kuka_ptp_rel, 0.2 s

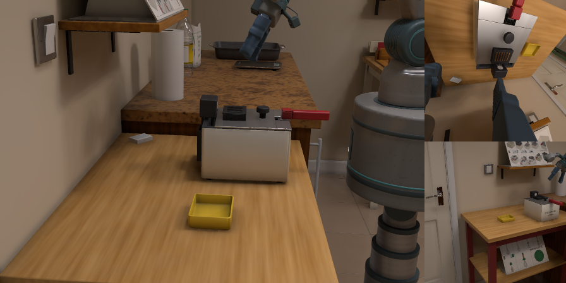R joints -30 1 131 46 22 -20, 412 297 294, 30 49 -82, -26 87 43, 90. Torso joints 229. Camera -32 1523 473, 38 -87 -31, -91 -41 2

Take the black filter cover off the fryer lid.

PTP_REL {A1 -7.36, A2 2.73, A3 1.48, A4 9.41, A5 -12.26, A6 -8.20}
